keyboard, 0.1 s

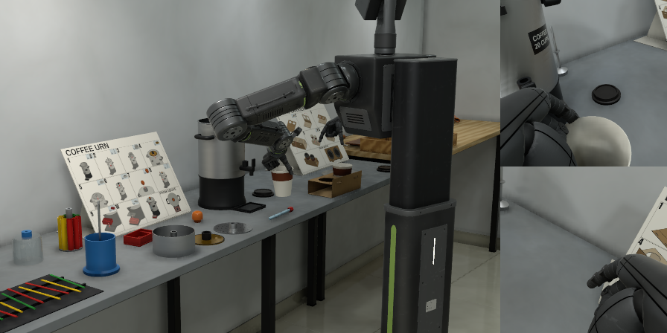R 321 471 2790, -18 95 -26, -82 0 58, 60, tips 12 -11 103, 13 89 103, 6 36 62, -8 33 55, -18 33 50. L 107 492 2334, 41 84 36, 66 0 -75, 48, tips 13 1 105, 12 -81 105, 5 -38 53, -9 -36 47, -18 -35 43. Base. Camera 641, 0 20 98, 100 0 0

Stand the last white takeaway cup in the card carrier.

L> d10 r2 w18 e3 x15
